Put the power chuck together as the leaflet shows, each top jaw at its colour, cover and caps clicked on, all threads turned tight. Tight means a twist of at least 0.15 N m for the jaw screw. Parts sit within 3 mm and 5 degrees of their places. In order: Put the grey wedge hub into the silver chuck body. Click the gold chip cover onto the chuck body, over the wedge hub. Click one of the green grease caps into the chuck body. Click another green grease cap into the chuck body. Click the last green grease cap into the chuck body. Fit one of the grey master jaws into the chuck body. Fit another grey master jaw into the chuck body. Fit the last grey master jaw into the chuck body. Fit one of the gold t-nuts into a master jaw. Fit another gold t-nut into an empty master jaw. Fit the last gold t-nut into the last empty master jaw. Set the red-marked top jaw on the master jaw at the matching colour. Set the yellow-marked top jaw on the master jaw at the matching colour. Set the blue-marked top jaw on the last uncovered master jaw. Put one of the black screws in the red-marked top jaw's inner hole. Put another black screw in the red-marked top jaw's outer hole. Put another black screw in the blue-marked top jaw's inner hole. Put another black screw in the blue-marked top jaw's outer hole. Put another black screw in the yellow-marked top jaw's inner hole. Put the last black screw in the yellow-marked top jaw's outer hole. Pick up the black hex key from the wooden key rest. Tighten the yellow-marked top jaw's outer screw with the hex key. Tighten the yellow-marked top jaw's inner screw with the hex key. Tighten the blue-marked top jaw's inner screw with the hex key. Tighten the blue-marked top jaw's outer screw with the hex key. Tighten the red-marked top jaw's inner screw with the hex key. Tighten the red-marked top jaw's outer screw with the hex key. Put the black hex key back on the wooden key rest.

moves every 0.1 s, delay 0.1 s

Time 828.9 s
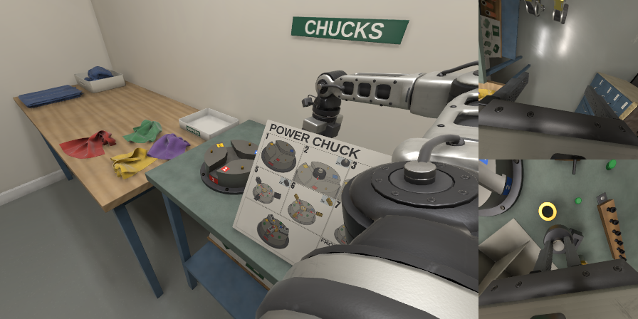C535 R558596389500600501583500555024e587528325 L410515238499600500440500420110e416480170 E447536

R501498499 B549499479
B538499484
B521500491
hold
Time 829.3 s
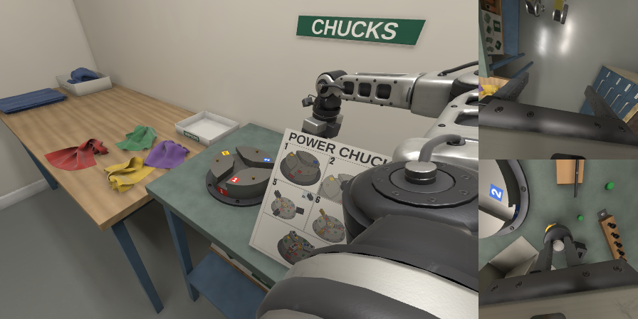C535 R558596389500600500583500555024e588528324 L410515238500600500440500420110e418480169 E447536

hold
hold
hold
hold
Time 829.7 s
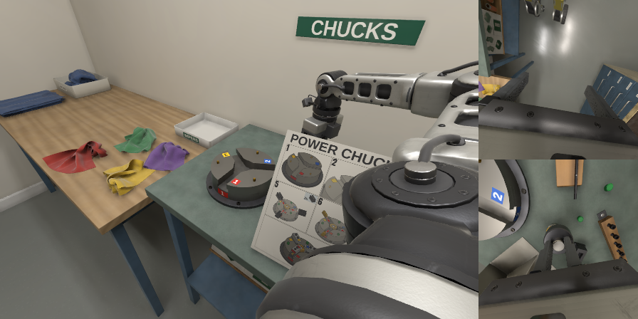C535 R558596389500600500583500555024e587528325 L410515238500600500440500420110e417480169 E447536

R499498500
hold
hold
hold
